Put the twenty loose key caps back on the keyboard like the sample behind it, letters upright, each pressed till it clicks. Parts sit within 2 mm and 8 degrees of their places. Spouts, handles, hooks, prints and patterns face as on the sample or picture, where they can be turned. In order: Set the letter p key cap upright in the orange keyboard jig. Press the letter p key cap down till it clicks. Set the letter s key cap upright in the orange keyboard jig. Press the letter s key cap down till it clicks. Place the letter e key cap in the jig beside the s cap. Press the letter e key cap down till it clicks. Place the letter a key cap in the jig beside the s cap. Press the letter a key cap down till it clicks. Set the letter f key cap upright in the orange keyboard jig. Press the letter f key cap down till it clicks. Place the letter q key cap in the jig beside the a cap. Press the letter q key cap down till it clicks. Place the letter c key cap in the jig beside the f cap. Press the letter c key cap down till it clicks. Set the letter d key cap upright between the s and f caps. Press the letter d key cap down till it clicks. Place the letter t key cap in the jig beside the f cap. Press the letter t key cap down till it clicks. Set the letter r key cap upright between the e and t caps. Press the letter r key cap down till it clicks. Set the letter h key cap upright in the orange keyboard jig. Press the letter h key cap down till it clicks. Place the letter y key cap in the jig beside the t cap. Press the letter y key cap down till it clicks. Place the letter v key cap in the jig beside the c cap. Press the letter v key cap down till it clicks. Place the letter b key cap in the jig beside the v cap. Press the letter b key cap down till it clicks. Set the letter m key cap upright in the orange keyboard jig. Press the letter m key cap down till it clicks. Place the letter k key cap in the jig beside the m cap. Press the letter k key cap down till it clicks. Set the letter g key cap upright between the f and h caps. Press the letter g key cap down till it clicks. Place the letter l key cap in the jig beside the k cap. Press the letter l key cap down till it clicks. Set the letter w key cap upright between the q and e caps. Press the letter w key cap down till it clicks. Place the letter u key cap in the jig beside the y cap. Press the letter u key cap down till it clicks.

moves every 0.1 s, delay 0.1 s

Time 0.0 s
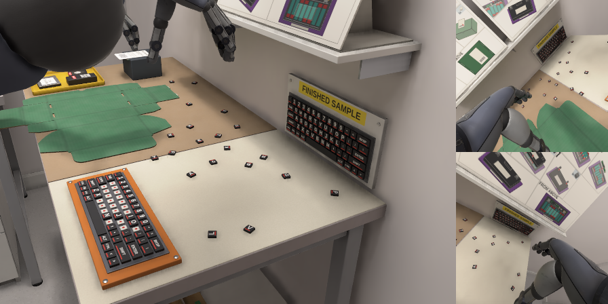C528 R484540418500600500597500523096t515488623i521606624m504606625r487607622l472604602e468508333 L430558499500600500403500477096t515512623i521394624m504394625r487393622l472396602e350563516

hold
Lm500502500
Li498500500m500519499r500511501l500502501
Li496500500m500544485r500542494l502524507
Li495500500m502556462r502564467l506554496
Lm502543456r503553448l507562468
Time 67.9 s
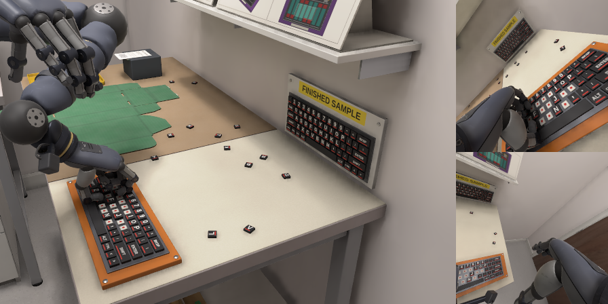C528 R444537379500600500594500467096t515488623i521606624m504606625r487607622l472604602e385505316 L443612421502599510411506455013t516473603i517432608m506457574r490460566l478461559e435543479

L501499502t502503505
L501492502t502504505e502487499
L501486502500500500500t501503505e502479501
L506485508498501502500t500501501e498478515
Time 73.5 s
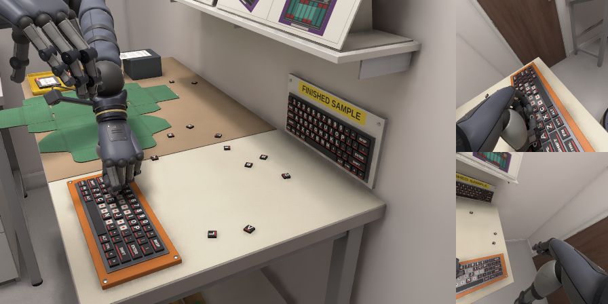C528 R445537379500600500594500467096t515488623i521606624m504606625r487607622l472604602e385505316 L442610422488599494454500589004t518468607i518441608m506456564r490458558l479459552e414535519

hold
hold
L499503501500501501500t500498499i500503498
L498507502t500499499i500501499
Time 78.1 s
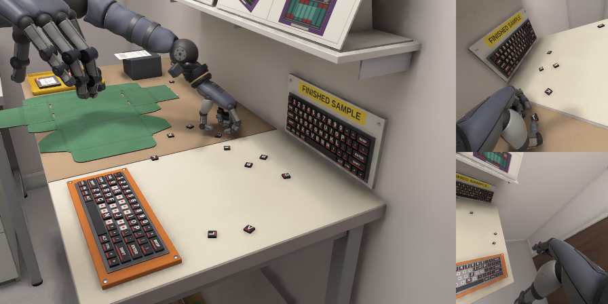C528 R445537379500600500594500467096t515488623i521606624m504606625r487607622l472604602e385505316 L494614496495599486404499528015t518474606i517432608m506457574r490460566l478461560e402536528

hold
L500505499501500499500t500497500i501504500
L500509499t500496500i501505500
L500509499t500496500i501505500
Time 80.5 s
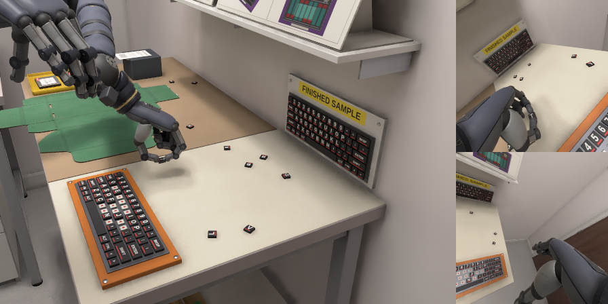C528 R445537379500600500594500467096t515488623i521606624m504606625r487607622l472604602e385505316 L463606442504599487403500477004t518468607i518441608m506456565r490459558l478459553e415534517

L470509449500486500500e537511438
L475510459500488500500e527512447
L482509471500492500500e517509460
L491506485500496500500e508507478
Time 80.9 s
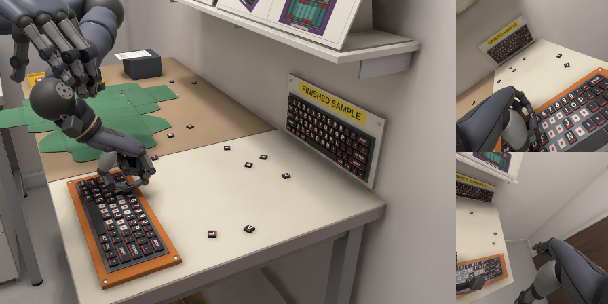C528 R445537379500600500594500467096t515488623i521606624m504606625r487607622l472604602e386504315 L452608423506599488409501460004t518468607i518441608m506456564r490458558l478459552e431539493

hold
hold
hold
L500502500500500501500i501504498
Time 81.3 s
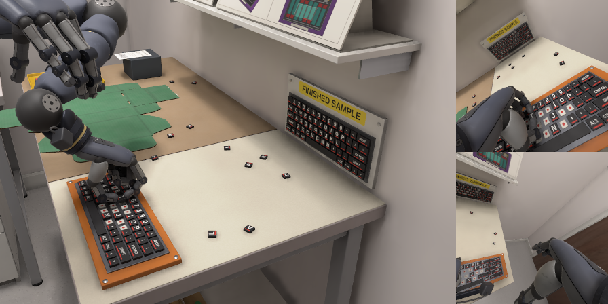C528 R445537379500600500594500467096t515488623i521606624m504606625r487607622l472604602e385505316 L449610417507599488411501454004t518468607i518441608m506456564r490458558l478459552e433540488

L500504500499500501500t500499499i500502499
L500504501t500501500i500499500
L500503501t500502500i500498500
L500502500t500504502i500496500
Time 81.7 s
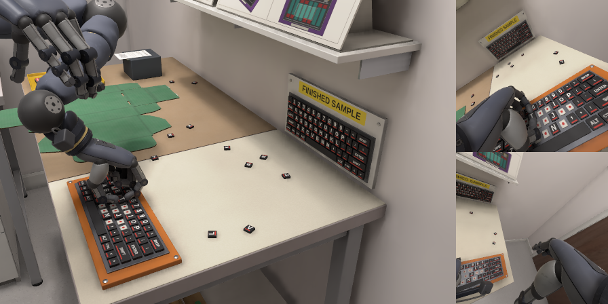C528 R445537379500600500594500467096t515488623i521606624m504606625r487607622l472604602e385505316 L449612417506599487411500455004t518468607i518441608m506456564r490458558l478459552e432541488

Lt500505500i499495500
L500497500t499506501i498490501m500501504r500500502l500501502
L502494501502500500500t499503499i498490500m500500506l501502503
L507494503509500502500i499494500m500500506r500501506l501501505
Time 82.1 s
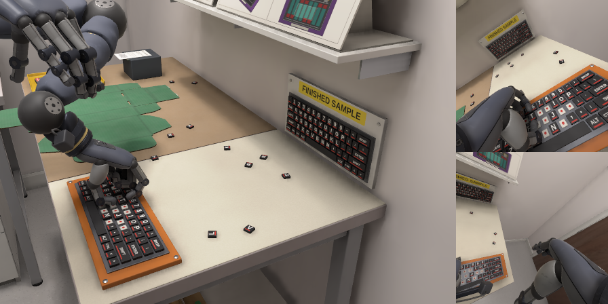C528 R445537379500600500594500467096t515488623i521606624m504606625r487607622l472604602e385505316 L449612417506599487411500455012t518473607i518436608m506456565r490458558l478459553e432541488

L511496505516500503500t500500499i500499500m500500506
L511499504517500503500i500502500r500501505l500500503
L508501503512500502500l500500502
L504505502506500501500m500500501l500500502
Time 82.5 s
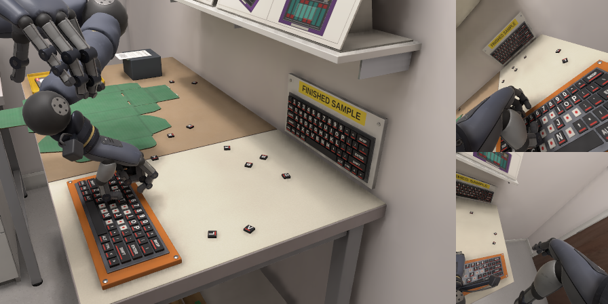C528 R445537379500600500594500467096t515488623i521606624m504606625r487607622l472604602e385505316 L453610420503600505411505455016t517475607i517431608m506457573r490459564l479461558e435539482

L501508502m500500501e501501494
L500510501
L500511500
L500511501
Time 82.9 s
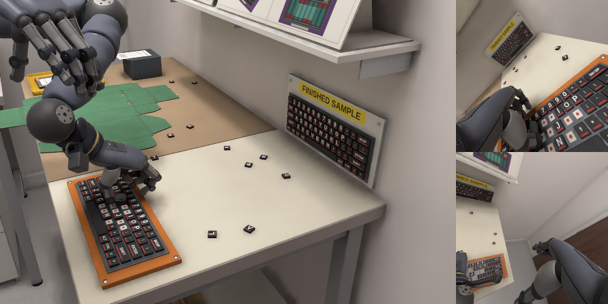C528 R445537379500600500594500467096t515488623i521606624m504606625r487607622l472604602e385505316 L454612420502599510411506455015t517474605i517432608m506457574r490460566l479461559e435539480

hold
hold
L501504502
L501499502t501502504
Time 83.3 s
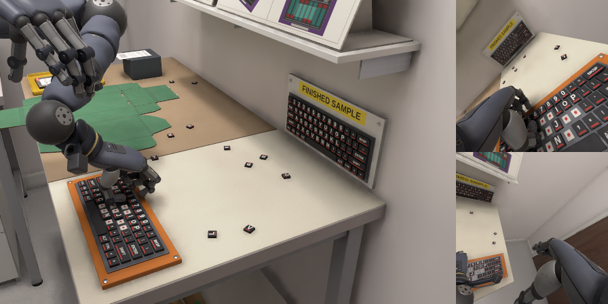C528 R444537379500600500594500467096t515488623i521606624m504606625r487607622l472604602e385505315 L454612420502600510411506455013t516473604i517432608m506457574r490460566l479461560e435539480

L501492502t501502504
L502486502500499500500t501502504
L509484506498497502500t500500501
L519487513496494504500t500499499
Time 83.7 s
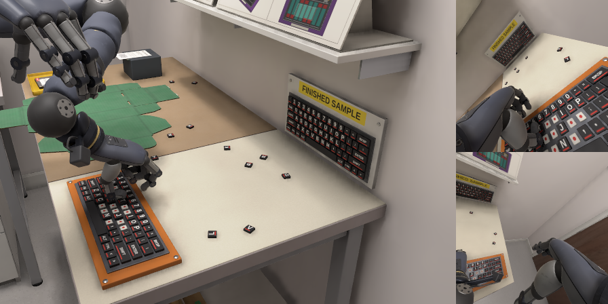C528 R445537379500600500594500467096t515488623i521606624m504606625r487607622l472604602e385505316 L454609421501599510411506455016t518475608i517432608m506457574r490460566l479461560e435538481

L534492524495490503500e493492524
L546496533495487500500e492493524
L553498538495484497500e492498521
L554499539496483496500e494501515
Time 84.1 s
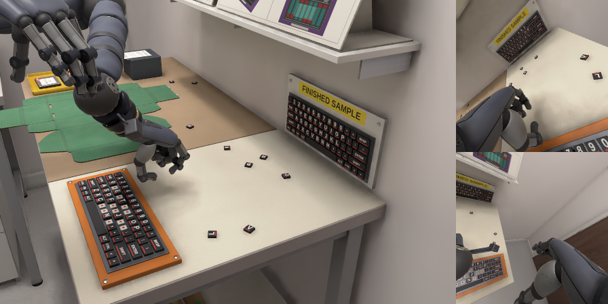C528 R445537379500600500594500467096t515488623i521606624m504606625r487607622l472604602e385505316 L470605432497600503419499441015t518474607i517432608m506457574r490460566l479461560e432535490

L555500540496484496500e496501510
L555500539496484496500e498503504
L556501539497483495500e501506497
L555505539497483495500e503507491
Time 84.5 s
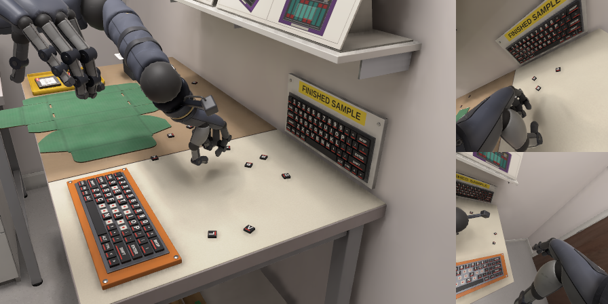C528 R445537379500600500594500467096t515488623i521606624m504606625r487607622l472604602e385505316 L494605449502600497436499423015t518474607i517432608m506457574r490460566l479461560e430535494

L553512538497484495500e506510483
L550517534498485495500
L538519526499489495500
L525516517499492496500
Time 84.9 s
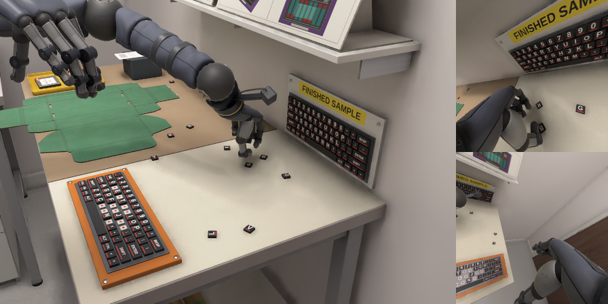C528 R445537379500600500594500467096t515488623i521606624m504606625r487607622l472604602e386504315 L516611464509599494456499410015t518474607i517432608m506457574r490460566l479461560e433539487

L513508508
hold
hold
L499501500
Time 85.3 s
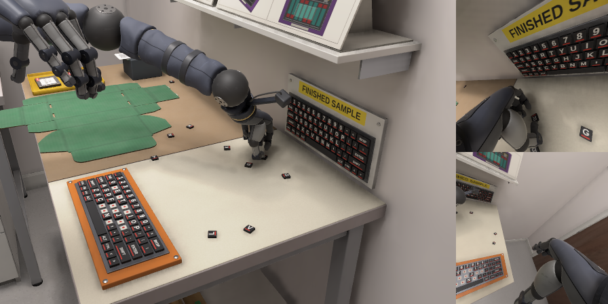C528 R445537379500600500594500467096t515488623i521606624m504606625r487607622l472604602e386504315 L521613468512599494460499408015t518474607i517432608m506457574r490460566l479461560e434543482

L500502500t500496499i501504500
L500506499501500500500t500495499i501505500
L500509498501500499500i501505500
L500508499i500505500
